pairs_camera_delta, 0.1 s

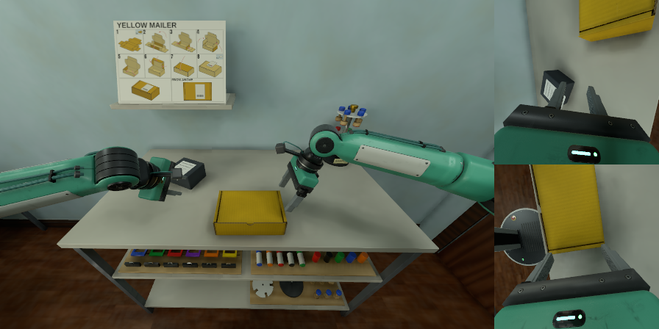R 125 99 532, -34 77 54, -1 -58 82, 96. L -220 66 536, 22 28 93, -19 95 -24, 43. Base. Head 0 35. Camera 1298, 0 -82 -58

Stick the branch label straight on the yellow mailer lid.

R: position x=+0 y=+0 z=+0 | L: position x=-53 y=-16 z=+15 rotation rx=+10.0 ry=+4.0 rz=+0.4 | base forward=+0 left=+0 turn_left=+0.0 | head pan=-0.2 tilt=+0.1
